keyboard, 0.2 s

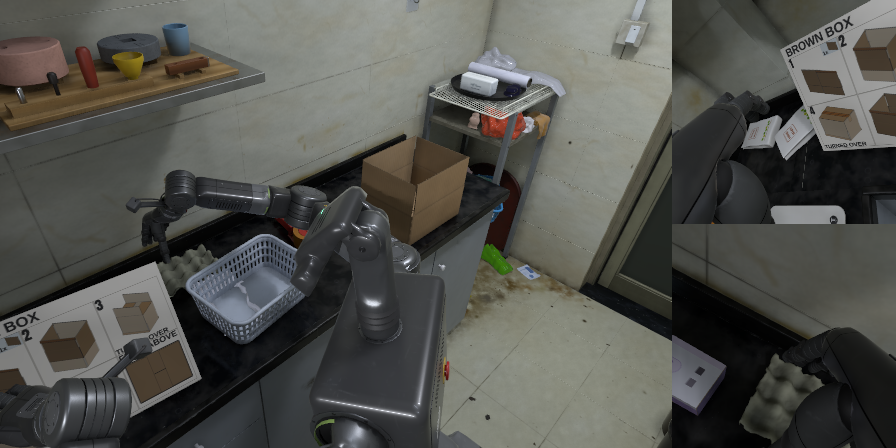R -452 746 887, -11 97 -23, -70 9 71, 96, tips 15 -12 123, 21 101 126, 4 107 125, -12 107 122, -28 104 102. L -395 630 334, -20 98 5, 91 21 -35, 96, tips 16 36 106, 21 -129 107, 4 -131 108, -12 -131 105, -31 -125 83. Base. Camera 934, 1 60 80, 100 -2 0

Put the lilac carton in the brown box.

R> a33 f27 s16 k1 l1
